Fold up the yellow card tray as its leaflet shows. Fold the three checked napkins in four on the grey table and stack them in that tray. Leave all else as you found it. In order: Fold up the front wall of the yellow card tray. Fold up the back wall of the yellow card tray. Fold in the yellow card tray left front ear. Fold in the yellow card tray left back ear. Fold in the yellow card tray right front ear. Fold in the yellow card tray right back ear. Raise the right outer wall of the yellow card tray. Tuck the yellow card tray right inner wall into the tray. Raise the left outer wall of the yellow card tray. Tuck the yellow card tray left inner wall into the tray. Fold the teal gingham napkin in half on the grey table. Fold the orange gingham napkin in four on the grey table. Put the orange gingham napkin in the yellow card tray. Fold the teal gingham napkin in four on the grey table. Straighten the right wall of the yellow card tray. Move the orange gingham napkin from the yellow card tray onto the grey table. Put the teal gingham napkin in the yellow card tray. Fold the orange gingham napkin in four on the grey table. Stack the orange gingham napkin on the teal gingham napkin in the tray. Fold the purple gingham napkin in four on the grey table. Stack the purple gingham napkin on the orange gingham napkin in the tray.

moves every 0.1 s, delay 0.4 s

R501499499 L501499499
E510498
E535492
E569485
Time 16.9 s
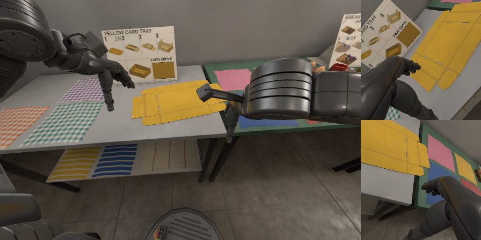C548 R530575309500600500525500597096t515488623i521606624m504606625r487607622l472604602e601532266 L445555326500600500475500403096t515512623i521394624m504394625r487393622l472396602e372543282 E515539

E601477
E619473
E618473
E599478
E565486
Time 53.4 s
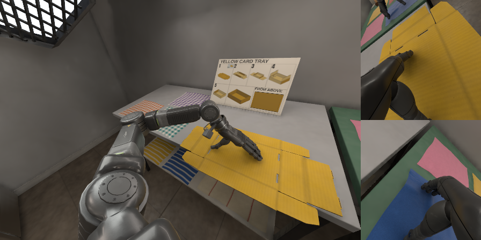C535 R639606281500600501557499582096t515488623i521606624m504606625r487607622l472604602e603559185 L535610330499600500409499542096t515537607i526359601m511353608r483359602l470376585e438569346 E555530

Rm499500500 Lm496514511
L497504500m503513511
hold
Rm500500501
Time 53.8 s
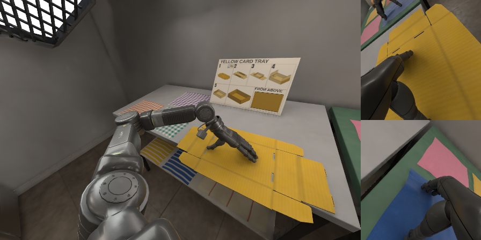C535 R639606281500600501557499582096t515488623i521606624m504607625r487607622l472604602e603559185 L530610330499600500410499544096t514537607i526359601m499352606r483359602l470376585e434567345 E555530

hold
R500496499
R500490499m501501501
R499479499
R497470498m501500500
R492467492m500499499
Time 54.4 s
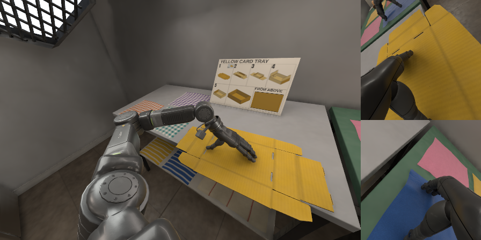C535 R639606281501600501557499582096t515488623i521606624m503606625r487607622l472604602e603559185 L530610330500600500410500544096t515537607i526359601m499353608r483359602l470376585e433567345 E555530

R487468487
R481472481
R478476478
R476479477
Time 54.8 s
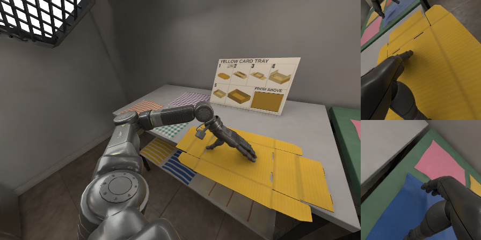C535 R639601281500600500557500582096t515488623i521606624m504607626r487607622l472604602e603556185 L530610330500600500410500544096t515537607i526359601m499353608r483359602l470376585e432567344 E555530

R475479477499500501500
R475479477
R476479477
R476479477
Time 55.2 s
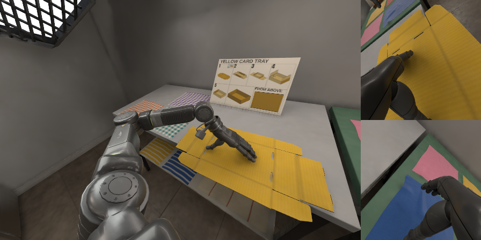C535 R632588274500600500557500582096t515488623i521606624m504606625r487607622l472604602e604551177 L530610330500600500410500544096t515537607i526359601m499353608r483359602l470376585e432567344 E555530

R476479477
R476480478
R478481480
R482484483
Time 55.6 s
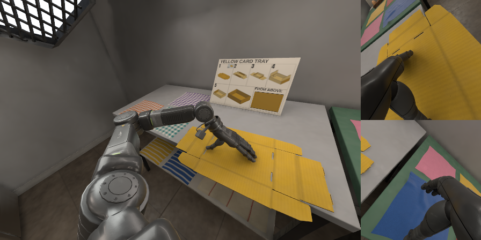C535 R622580265500600500557501582096t515488623i521606624m504606625r487607622l472604602e603548168 L530610330500600500410500544096t515537607i526359601m499353608r483359602l470376585e432567345 E555530

R486487487
R492493492
R496497497
hold
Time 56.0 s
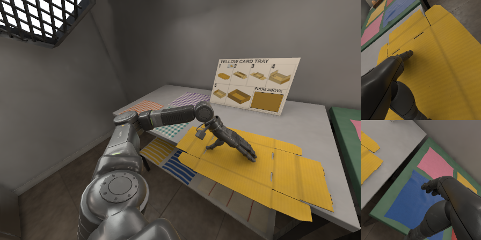C535 R613572257500600500557501582096t515488623i521606624m504606625r487607622l472604602e602545161 L530610330500600500410500544096t515537607i526359601m499353608r483359602l470376585e433567345 E555530

hold
hold
hold
hold
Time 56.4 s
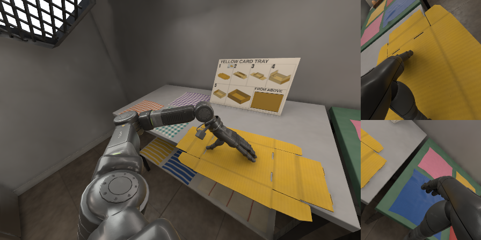C535 R609569253499600499557501582096t515488623i521606624m504606625r487607622l472604602e601544158 L530610330500600500410500544096t515537607i526359601m499353608r483359602l470376585e433567345 E555530

hold
R499499500
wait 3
L498505499 B499500501
L501505500500501503500 B498500503
R499499500 L505505500500502503500 B496499506
L509505500 B495499509
L512505500501503503500 B493498511
L515505500501503503500 B492498514
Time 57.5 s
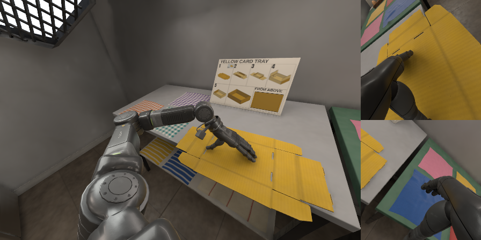C535 R609569253499600499557501582096t515488623i521606624m504606625r487607622l472604602e601543158 L530610330500600500410500544096t515537607i526359601m499353608r483359602l470376585e433567345 E555530

L518505500501504503500 B490498516
L521505500501504503500 B489498518
L523505500501505503500 B487498519
L525505499501505503500 B486497521
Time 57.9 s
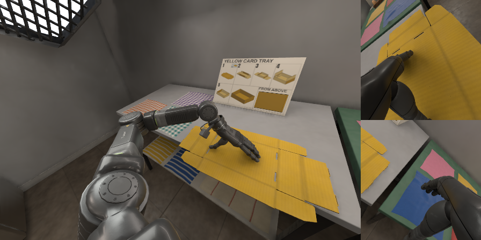C535 R609569253499600499557501582096t515488623i521606624m504606625r487607622l472604602e601543158 L534610330499600500411500546096t515537607i526359601m499353608r483359602l470376585e438569346 E555530

L527505499501505503500 B486497523
L528505498501505503500 B486497524
L529505498501505503500 B485497524
L529505498501506503500m509502503 B485497524
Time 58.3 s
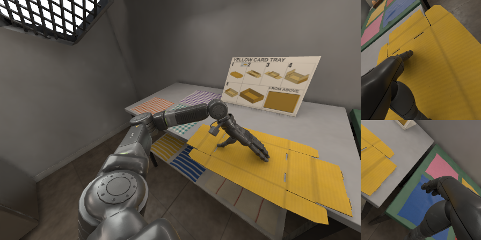C535 R609569253499600499557501582096t515488623i521606624m504606625r487607622l472604602e601543159 L542610331500600500413500550096t515537607i526359601m499353608r483359602l470376585e446572346 E555530

L529505497501506503500m512504504 B485497525
L529505496501506502500m512507506 B485497524
L530504495501505502500m511510507e536498494 B485497523
L527504494501505502500m507511508 B486497522
